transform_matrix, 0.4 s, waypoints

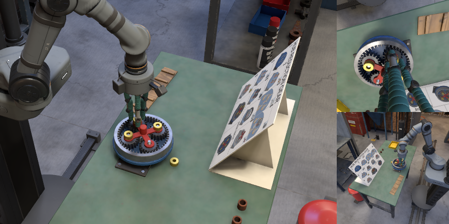R 441 44 91, 0 0 -100, -47 88 0, 25. Base. Camera 858 -919 1135, -22 68 -70, 94 34 3
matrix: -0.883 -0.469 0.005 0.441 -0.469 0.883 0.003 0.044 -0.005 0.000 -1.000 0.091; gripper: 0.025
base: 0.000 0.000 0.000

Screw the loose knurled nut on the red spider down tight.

matrix: -0.885 -0.466 0.004 0.440 -0.466 0.885 0.003 0.044 -0.005 0.000 -1.000 0.091; gripper: 0.040
